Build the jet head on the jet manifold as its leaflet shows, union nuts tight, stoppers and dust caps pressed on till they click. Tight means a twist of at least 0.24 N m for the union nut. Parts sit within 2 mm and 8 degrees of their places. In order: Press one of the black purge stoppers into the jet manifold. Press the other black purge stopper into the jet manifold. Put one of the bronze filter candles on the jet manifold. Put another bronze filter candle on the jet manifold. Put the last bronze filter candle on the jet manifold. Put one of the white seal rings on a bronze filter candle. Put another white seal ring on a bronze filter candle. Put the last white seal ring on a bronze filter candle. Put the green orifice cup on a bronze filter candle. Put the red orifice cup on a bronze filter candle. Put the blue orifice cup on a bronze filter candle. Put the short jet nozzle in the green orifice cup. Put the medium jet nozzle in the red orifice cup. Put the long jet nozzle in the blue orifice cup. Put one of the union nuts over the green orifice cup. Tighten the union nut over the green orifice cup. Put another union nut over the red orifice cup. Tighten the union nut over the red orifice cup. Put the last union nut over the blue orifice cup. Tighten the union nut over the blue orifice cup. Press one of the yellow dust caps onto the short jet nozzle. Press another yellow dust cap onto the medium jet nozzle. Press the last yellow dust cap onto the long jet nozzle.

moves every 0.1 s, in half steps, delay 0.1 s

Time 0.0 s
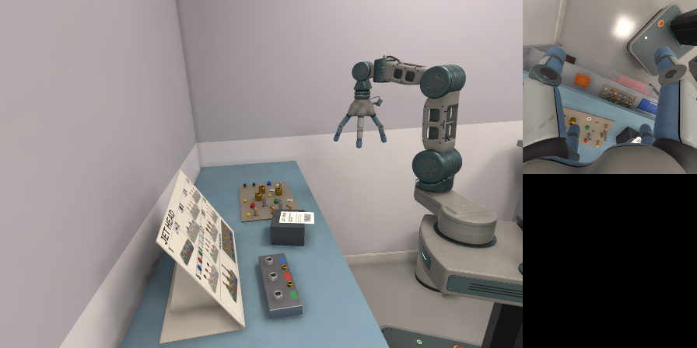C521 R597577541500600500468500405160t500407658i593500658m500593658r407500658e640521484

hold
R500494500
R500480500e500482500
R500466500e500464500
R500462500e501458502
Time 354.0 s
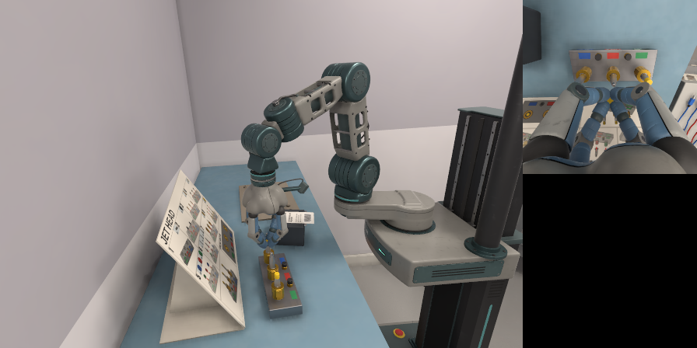C521 R498605407500600501439500421006t500488657i513500657m500513657r487500657e554514446

R500502497
hold
R499500498
hold
R500500500
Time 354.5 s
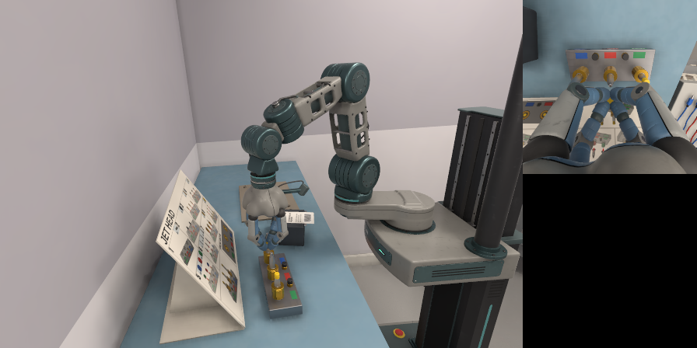C521 R497606407500600500439500421006t500488657i513500657m500513657r487500657e553514445

hold
hold
R511508501
R520514502
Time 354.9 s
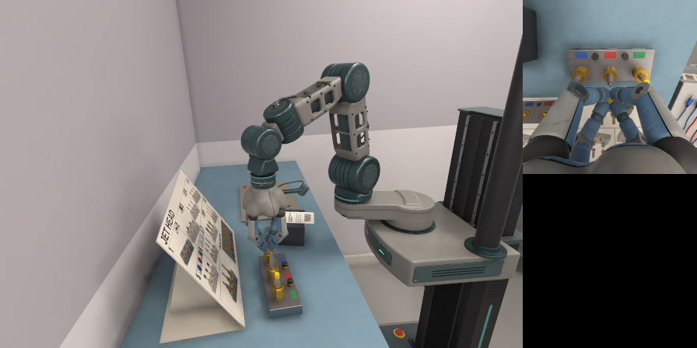C521 R498606407499600500439500421006t500488657i513500657m500513657r487500657e553514445

R517516501
R507514502
hold
R500502500
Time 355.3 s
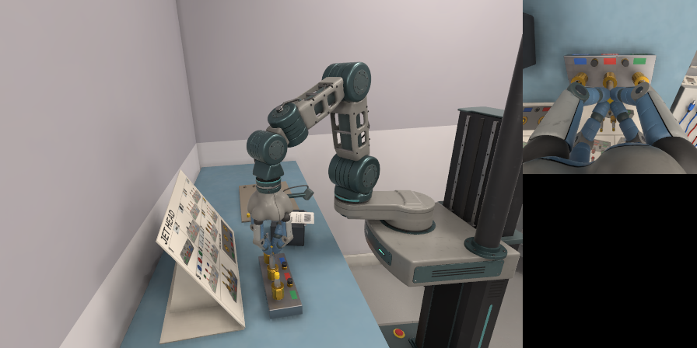C521 R500609407499600500439500421006t500488657i513500657m500513657r487500657e554514445

hold
hold
R498504501t500509496
R498508501
R498508501
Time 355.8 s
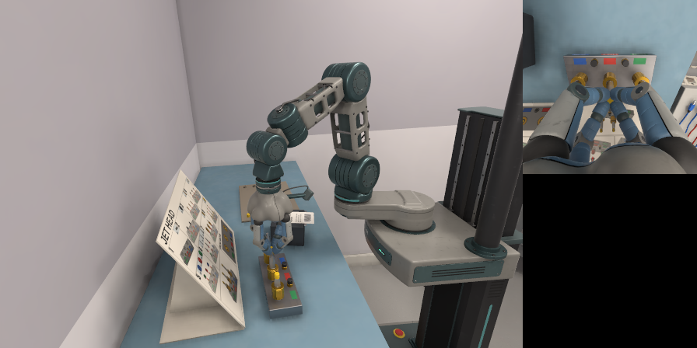C521 R500609407499600500439500421007t500488657i513500657m500513657r487500657e554514445

R498506501
R500506500
R500506500
R500504500
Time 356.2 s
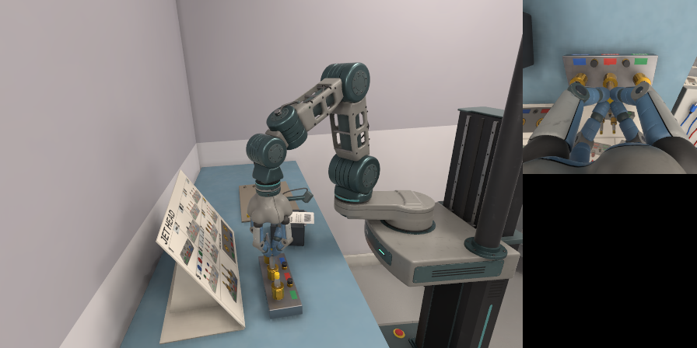C521 R500611407500600500439500421007t500488657i513500657m500513657r487500657e553514445

hold
hold
R500502500
R500506500
R500510500
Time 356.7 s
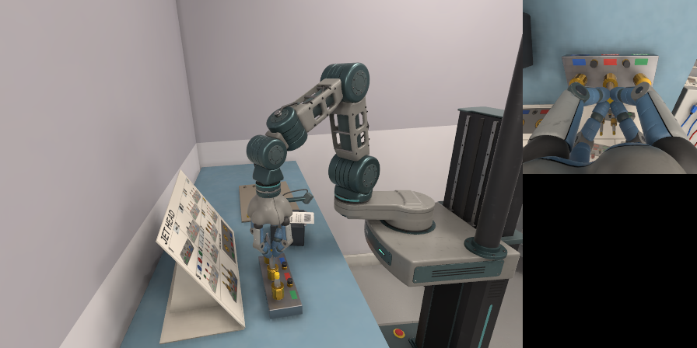C521 R500612407500600500439500421007t500488657i513500657m500513657r487500657e553514444

R500514500
R500518500
R498520501
R498520501
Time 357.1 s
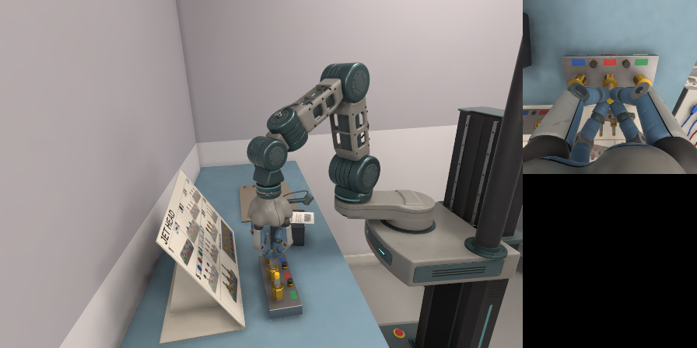C521 R500612407499600500439499421006t500488657i513500657m500513657r487500657e553514444

hold
hold
R498518501
R498520501
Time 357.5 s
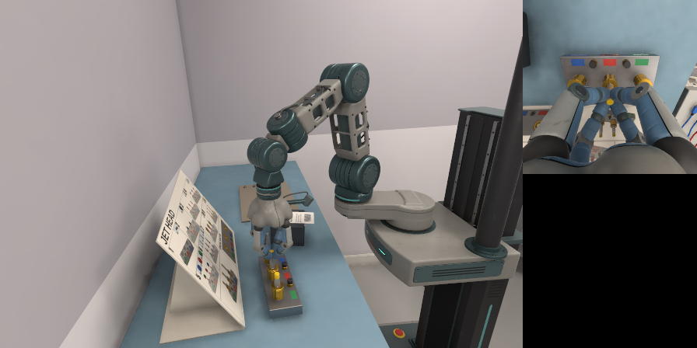C521 R500613407499600500439499421006t500488657i513500657m500512657r488500656e552515444

R500520500
hold
R500516500
hold
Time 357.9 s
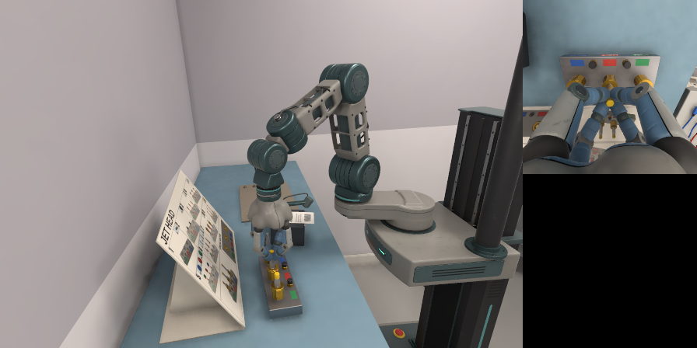C521 R500614407499600500439499421006t500488657i513500657m500512657r488500656e552515444

hold
R498508501t500508496i489500494m500489495r510500495
R498504501t500503498i496500498m500496498r503500498
R500504500t500499500i501500500m500501500r499500500
Rt500497500i503500500m500503500r497500500
Rt500495500i505500500m500505500r495500500
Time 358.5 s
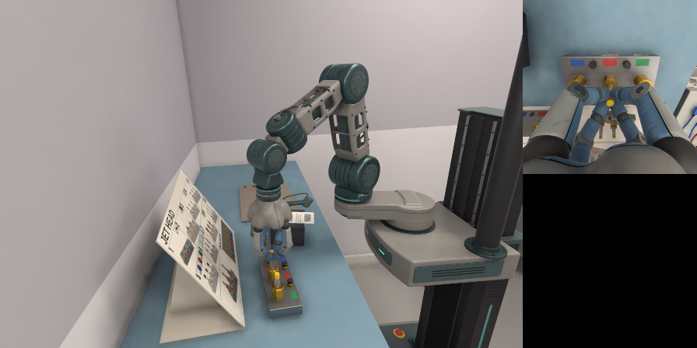C521 R500614407499600500439500421008t500487657i514500657m500513657r487500656e552515444

Rt500492500i508500500m500508500r491500500
Ri506500500r493500501
Rt500496500m500504500r496500501
Rt500499500i501500500
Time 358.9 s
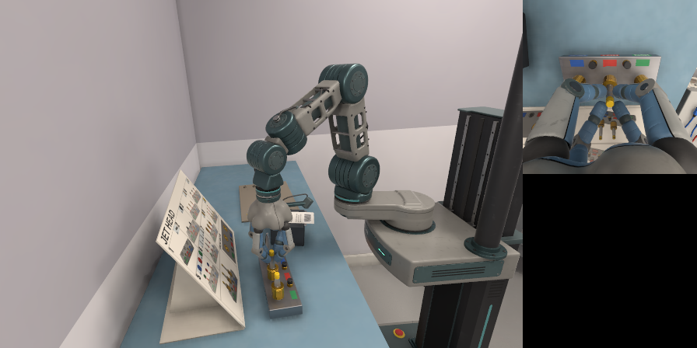C521 R500615407500600500439500421022t500479657i520500657m500520657r480500657e552515444

hold
hold
R501488502
R501476502
R498464501
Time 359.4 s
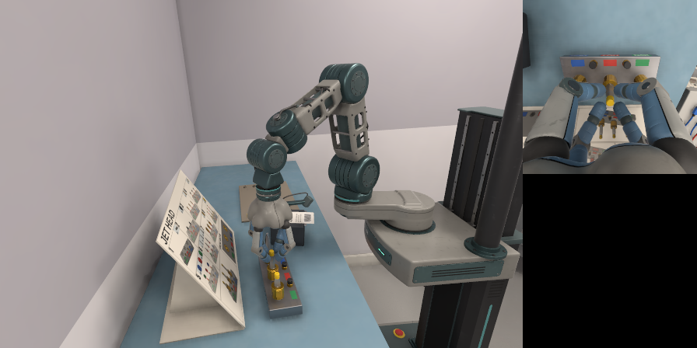C521 R500613407499600500439500421024t500478657i522500657m500521657r478500657e552515444

R498458504
R496460520500498500500
R493468541
R486476567499496498500
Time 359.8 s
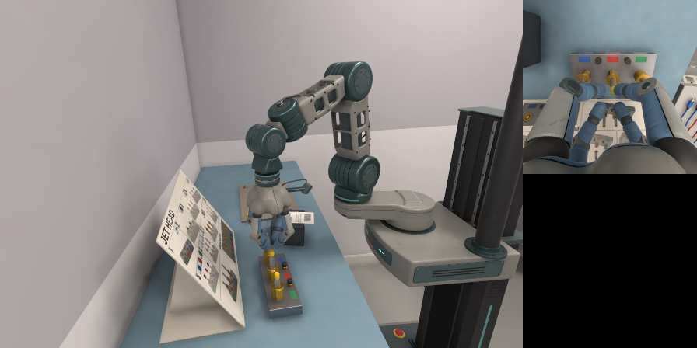C521 R500605410499600500439500420024t500478657i522500657m500521657r478500657e556514447

R480482588
R478488600500496500500
R476492605500496500500
R476496605502496499500
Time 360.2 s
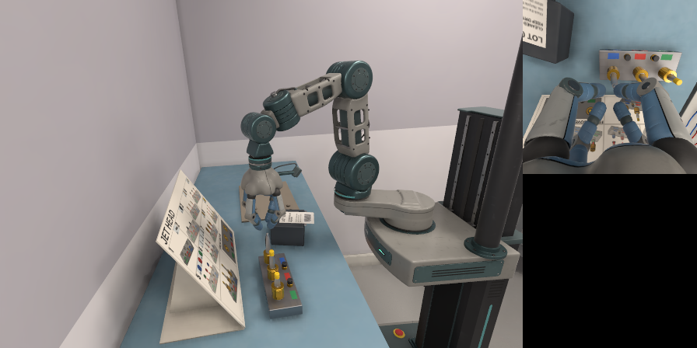C521 R495601428500600499442499419024t500478657i522500657m500521657r478500657e558513455

R478498606503496500500
R479500605501494502500
R479500605
R478500606500496500500
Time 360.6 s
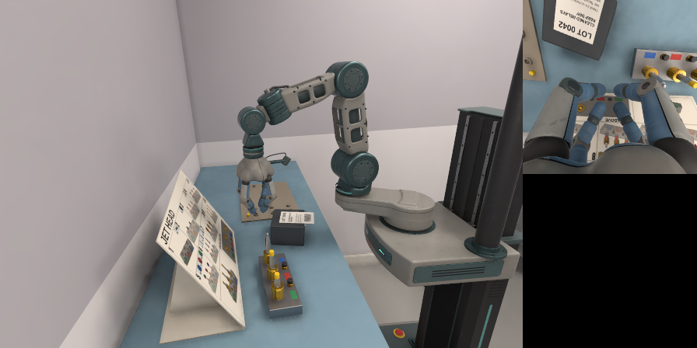C521 R491601451500600499445499417024t500478657i522500657m500521657r478500657e559514463

R476500605500496500500
R476502605501496502500
R478506603503496500500
R478510603503496500500
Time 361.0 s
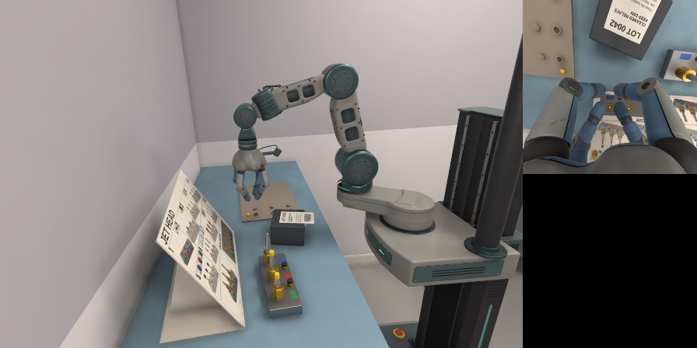C521 R486601473500600499447499415024t500478657i522500657m500521657r478500657e555515470

R478516603500496500500
R480526599500496500500
R482536589501496502500
R486544567
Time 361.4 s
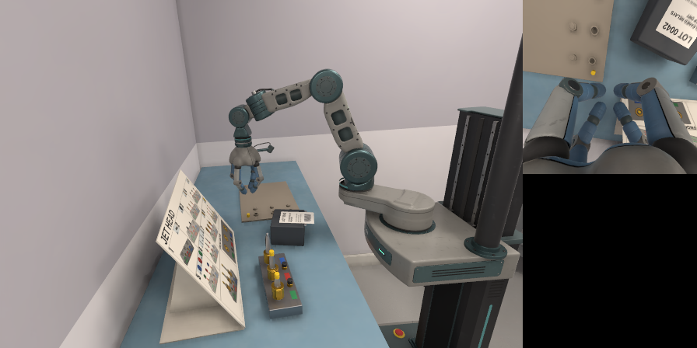C521 R481605495501600499450500413024t500478657i522500657m500521657r478500657e549518478

R489546546501498502500
R494540524
R497530508
hold
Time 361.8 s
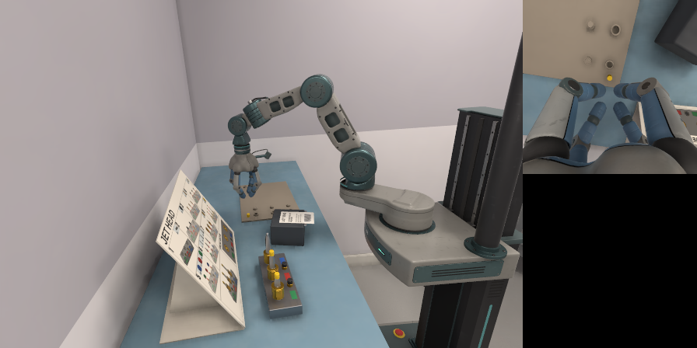C521 R479614503500600499451500413024t500478657i522500657m500521657r478500657e543522484

R502504499
hold
hold
hold
R500522500
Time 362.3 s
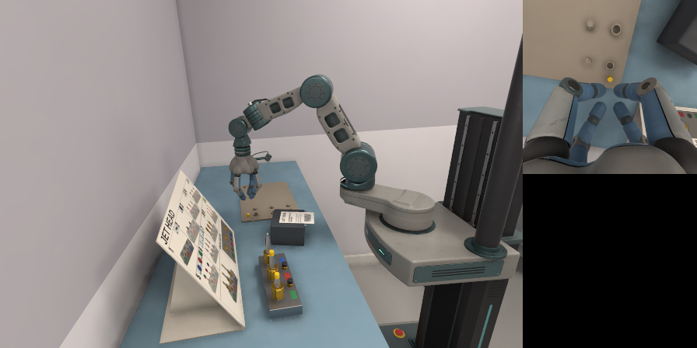C521 R479615503500600500451500413024t500478657i522500657m500521657r478500657e543522484

R500548500
R500566500
R500570500
R500560500
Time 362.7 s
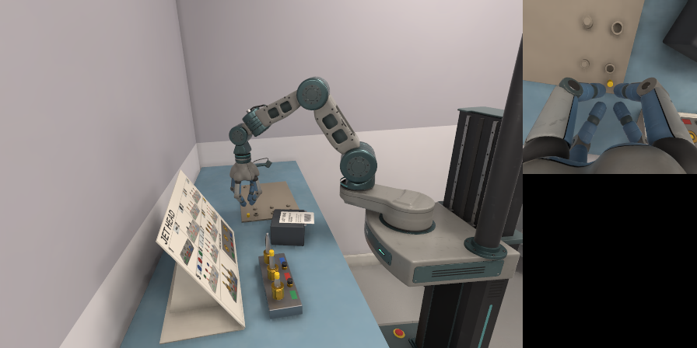C521 R479624503500600500451500413024t500478657i522500657m500521657r478500657e540524485

R500546500
R500532500
R500522500
R500512500
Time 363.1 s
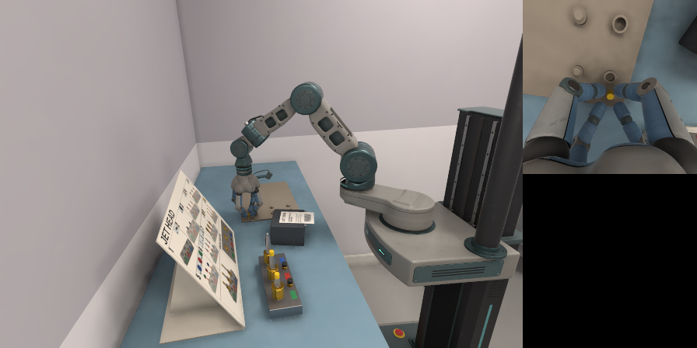C521 R479635503500600500451500413024t500478657i522500657m500521657r478500657e535527486

hold
hold
Rt500505500i495500500m500496500r505500500
hold
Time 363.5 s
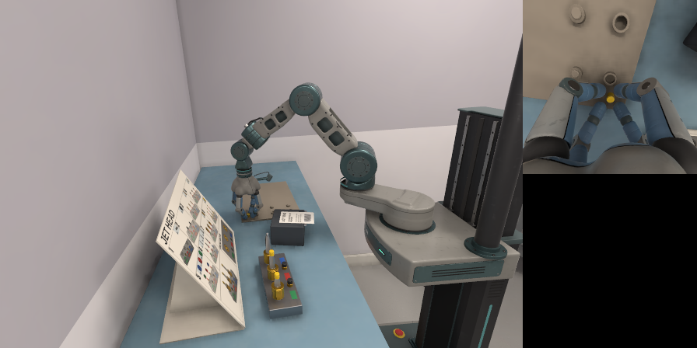C521 R479636503500600500451500413024t500478657i521500657m500521657r479500657e535528487

Rt500505500r505500500
Rt500505500i495500500m500496500r505500500
Rt500505500i495500500m500496500r505500500
Rt500505500r505500500
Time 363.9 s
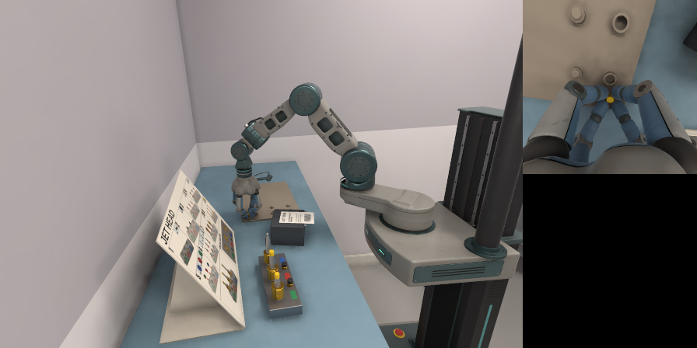C521 R479636503500600500451500413013t500485658i516500657m500517657r485500658e535528487

Ri499500500m500496500r501500500
Rt500503498i495500497m500496498r505500497
Rt500506496i489500494m500491495r510500494
Rt500509494i484500491m500485491r516500491
Rt500509495
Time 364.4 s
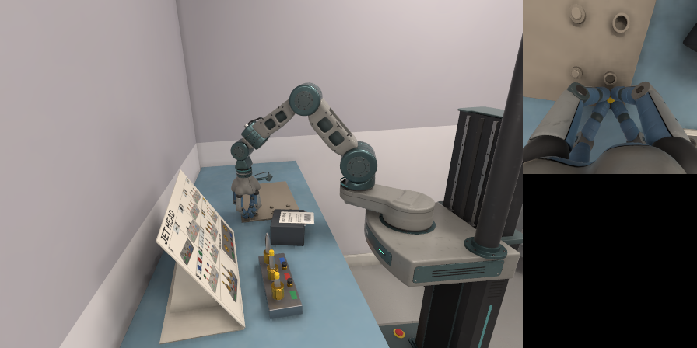C521 R479636503500600500451500413008t500487657i514500657m500515657r487500657e535528487

hold
R500490500
R500472500
R500448497
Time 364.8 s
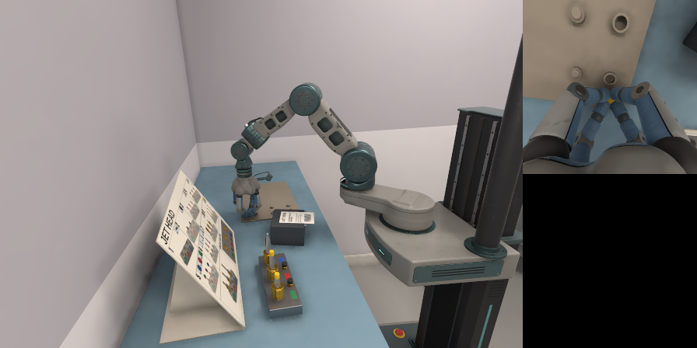C521 R479635503500600500451500413007t500488657i513500657m500514657r487500657e535528486

R502424493
R504408483e541474486
R505400469500502500500e544472481
R509404452
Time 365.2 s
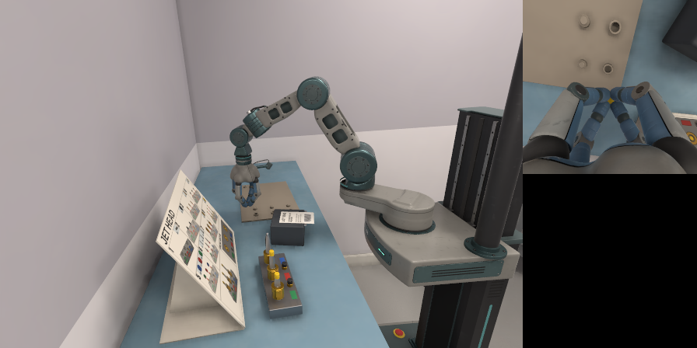C521 R479621501499600500451500413007t500488657i513500657m500514657r487500657e542523484

R514416433499504498500
R516432418
R517448406499504498500
R521464398500506497500
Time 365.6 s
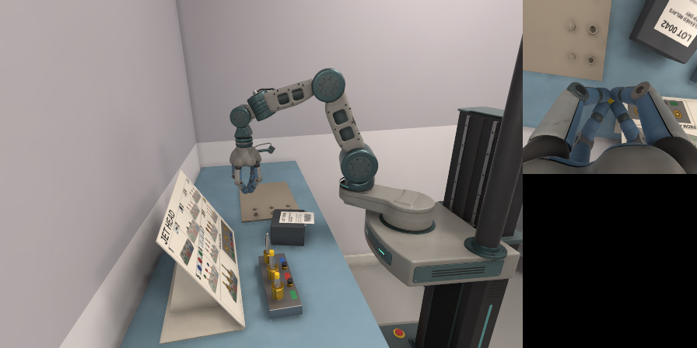C521 R482603489499600500449499414007t500488657i513500657m500514657r487500657e551517477

R521478392500506497500
R521488390499506498500
R523494391499506498500
R523498391500506500500
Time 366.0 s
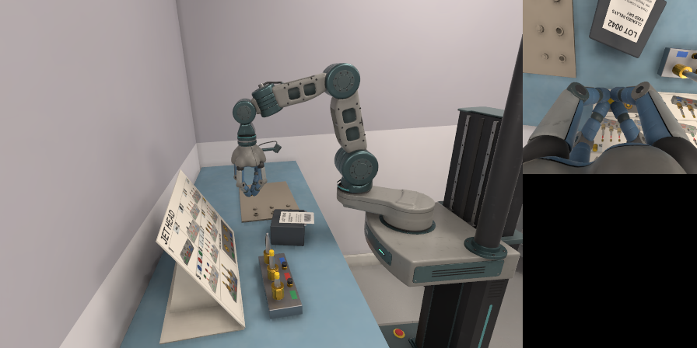C521 R486597466499600500445500416007t500488657i513500657m500514657r487500657e557514468

R523502391500504500500
R521504392499504498500
R521506395499506498500
R518506411
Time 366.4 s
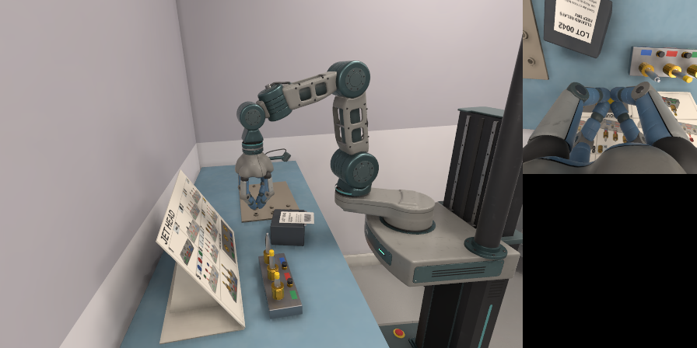C521 R491597443499600501442500418007t500488657i513500657m500514657r487500657e559513461

R514506433498502501500
R508508454497502500500
R507512462499502498500
R507510471
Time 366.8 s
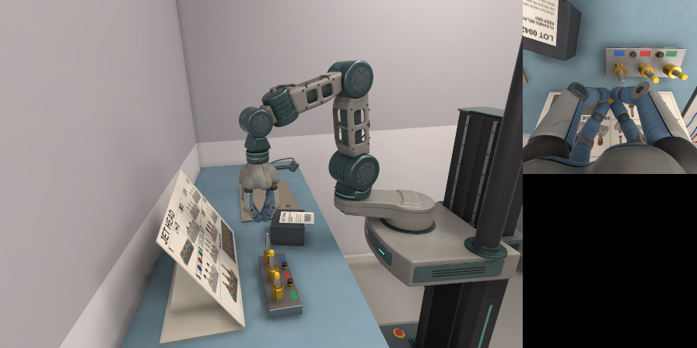C521 R495599428499600500440500420007t500488657i513500657m500514657r487500657e559513455

R504508480
R502504493498500501500
hold
R500500500
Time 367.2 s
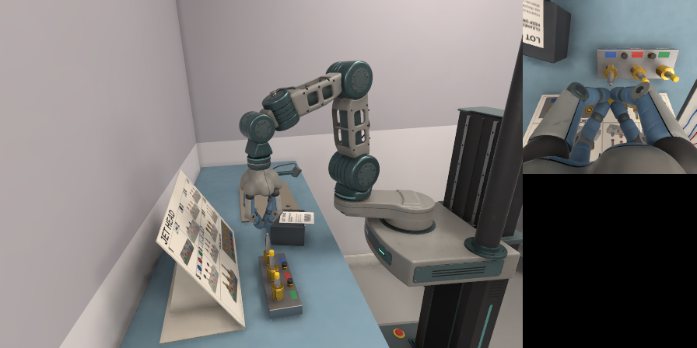C521 R495601424500600500439500420007t500488657i513500657m500514657r487500657e558513453

hold
hold
R508510501
R517520501
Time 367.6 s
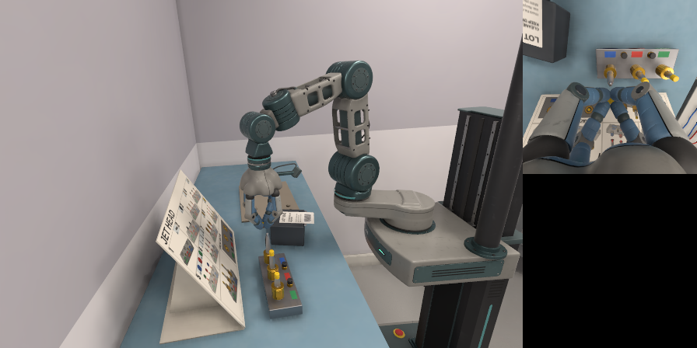C521 R496601424499600500439499420007t500488657i513500657m500514657r487500657e558513453

R515522503
R507518502500502500500
R500510500
hold
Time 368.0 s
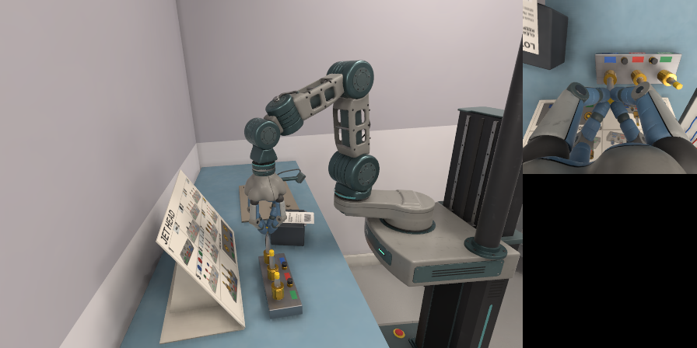C521 R498605424499600500439500421007t500488657i513500657m500514657r487500657e559513454

hold
hold
R500502500
R503506500
R503508500
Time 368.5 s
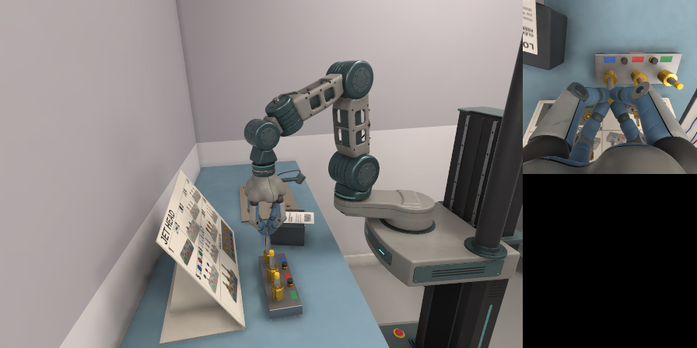C521 R498605424499600500439500421007t500488657i513500657m500514657r487500657e558513453

R500506500
R498506501t500507497i486501492m500485492r514501492
R500506500
R500504500
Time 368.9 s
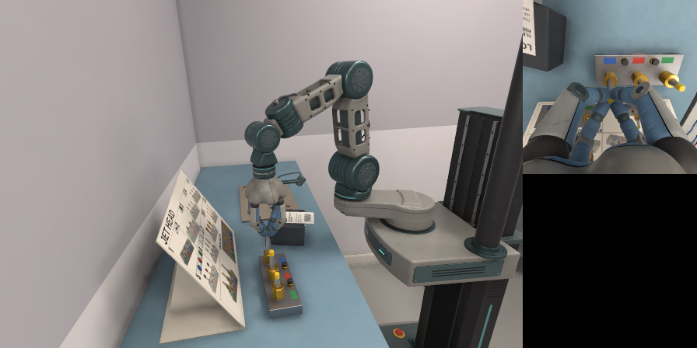C521 R498607424499600500439500421007t500488657i513500657m500514657r487500657e558513453

hold
hold
hold
R500502500
R500506500
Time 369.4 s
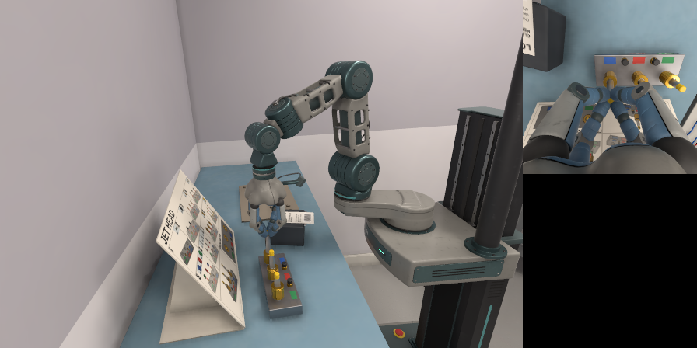C521 R498607424499600500439500421007t500488657i513500657m500514657r487500657e558513453

R500510500
R500512500
R500518500
R500520500
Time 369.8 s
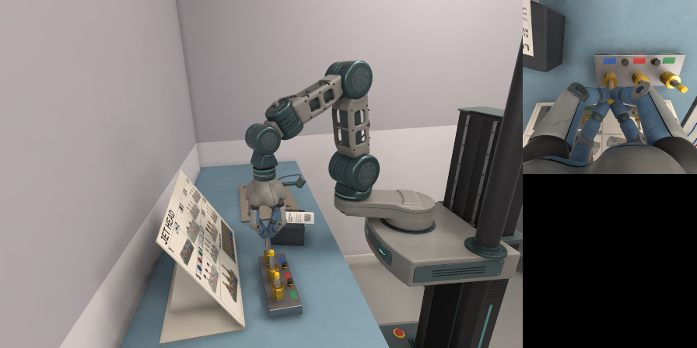C521 R498608424499600500439499421007t500488657i513500656m500514656r487500657e557513453

hold
Rt500509495m500487493
R500516500
hold
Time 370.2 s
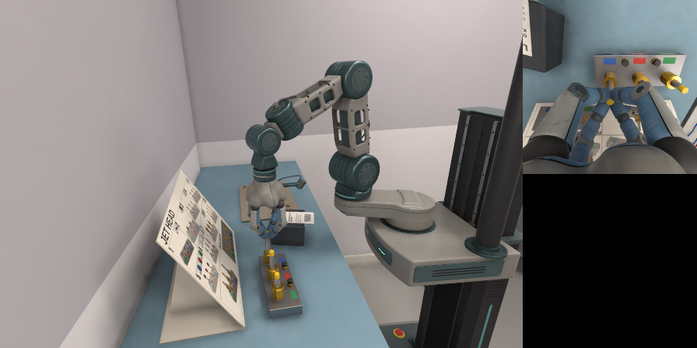C521 R498609424499600500439499421006t500488657i513500656m500514656r487500657e557513453

hold
R500508500t500504498i493500497m500493497r507500497
R500502500t500500501i501500500m500500501r499500500
R500502500t500498500i502500500m500502500r498500500
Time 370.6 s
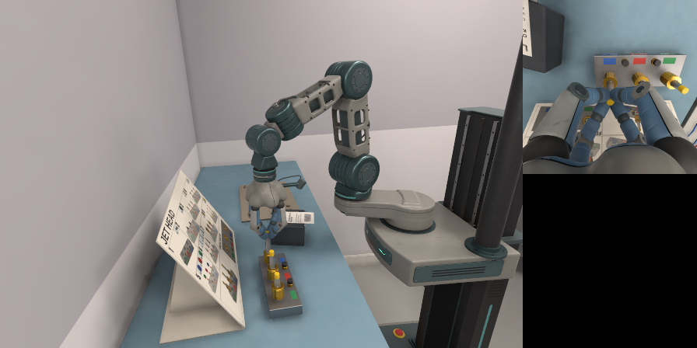C521 R498609424499600500439499421007t500488657i513500656m500514656r486500657e557513453

Rt500496500i504500500m500504500r496500500
Rt500493499i507500500m500507499r494500499
Rt500492500i508500501m500507500r494500500
Rt500495500i505500501m500503500
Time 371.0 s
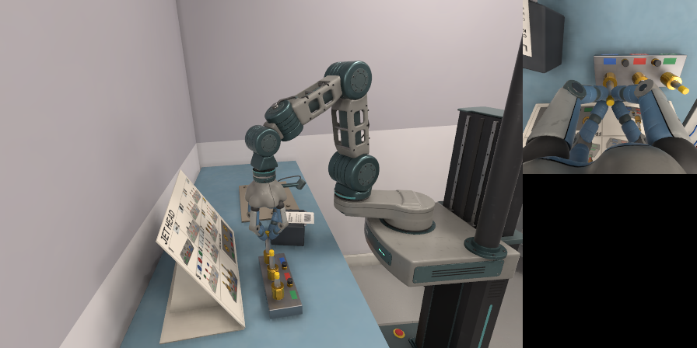C521 R498609424499600500439500421018t500482657i518500656m500519657r482500657e557514453

Rt500498501m500501501
hold
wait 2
R500488500t500487500i512500500m500512500r488500500
R500474500t500476500i524500500m500524500r476500500
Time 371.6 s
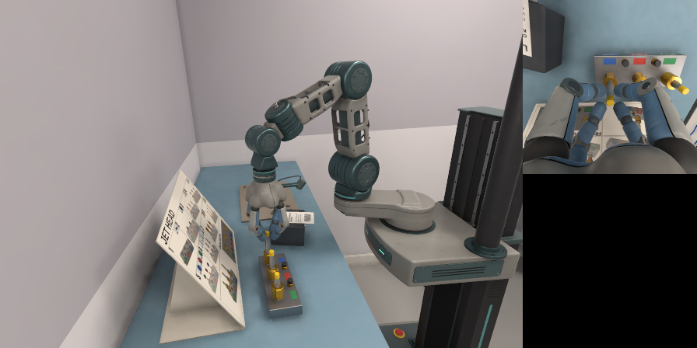C521 R498609424500600500439500421024t500479658i522500657m500522657r478500657e557513453

R500456500t500471500i534500500m500534500r466500500
R502442499t500464500i539500500m500539500r461500500
R509422495t500473500
R515408490
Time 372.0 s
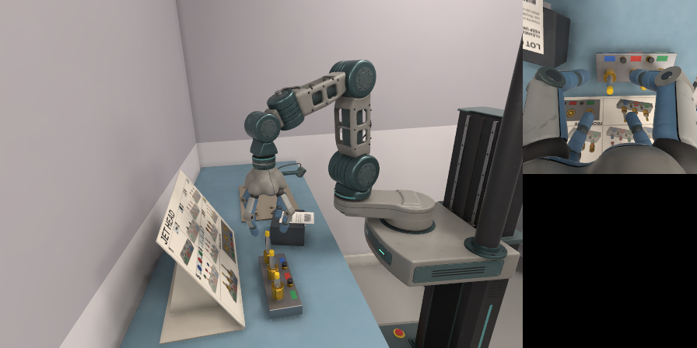C521 R498598424499600500439499421097t500442658i558500658m500558658r442500658e560513454

R528410481
R540424473e525500510
R555452463
R566478457
